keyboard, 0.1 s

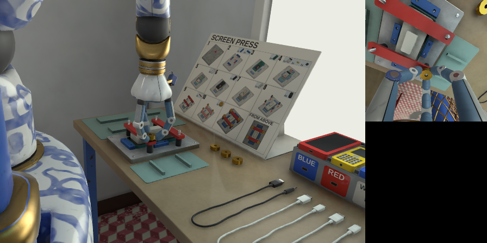R -58 301 714, 0 100 2, 51 2 -86, 21, tips 0 -18 146, 15 10 147, -16 10 146. Base. Camera 359, 2 35 94, 100 -6 0

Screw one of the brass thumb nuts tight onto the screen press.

> q4 z2
